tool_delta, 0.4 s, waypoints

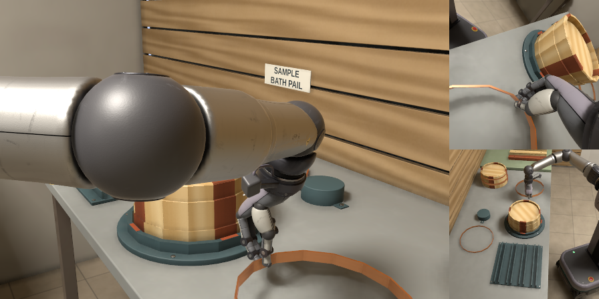R 56 340 582, 18 95 -24, -56 30 77, 0, tips 13 34 104, 20 43 104, 5 45 105, -9 34 50. Base. Camera 380, 0 29 96, 100 0 0

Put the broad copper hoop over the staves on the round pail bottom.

R490512396502504513500t508541469i495480488m498479485r500501498
